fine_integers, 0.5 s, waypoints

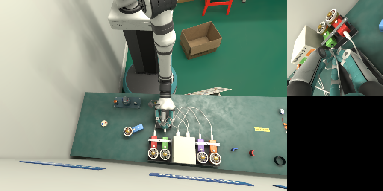R 615 238 864, 89 8 -45, -45 13 -88, 3, tips 0 -10 146, 8 -2 147, 5 7 147, -5 8 147, -10 -3 146. Base. Camera 775 255 1681, -36 -18 -92, -16 98 -13
61463,23845,86375,-14422,15726,-8035,269,0,-967,14644,807,-240,14725,512,714,14695,-544,790,14650,-1046,-333,14640,0,0,0

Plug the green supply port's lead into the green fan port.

62848,24010,85908,-14427,15728,-8039,0,0,-148,14206,-566,150,13898,-252,-325,13911,178,-277,13925,123,4,13922,-17,-5,2
